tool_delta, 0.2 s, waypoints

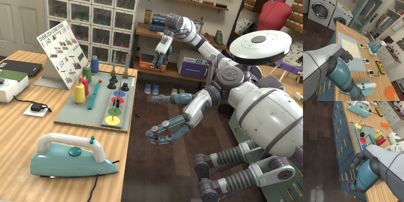R 153 478 1246, 14 97 18, -60 23 -77, 45, tips 21 25 153, 33 91 155, 9 90 155. L 74 360 521, -89 43 14, 5 -22 97, 119, tips 21 14 152, 30 -130 154, 6 -130 154. Base. Camera 1523, 9 51 85, 98 -18 0

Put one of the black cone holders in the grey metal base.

R500500499500500501503t500495501i499507501m499495496 B500500500
